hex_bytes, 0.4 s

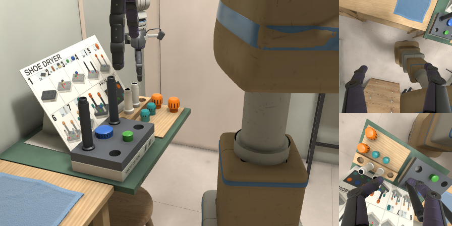R -103 454 1186, 0 100 0, 12 0 -99, 54, tips 0 -36 146, 0 35 146. L -64 164 552, 0 100 0, 6 0 100, 126, tips 0 75 146, 0 -74 147. Base. Camera 666, 0 45 89, 100 1 0

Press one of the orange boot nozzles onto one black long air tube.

A2C488A30809815770912800800800800800800801804800800800800000800800800800800800800800800
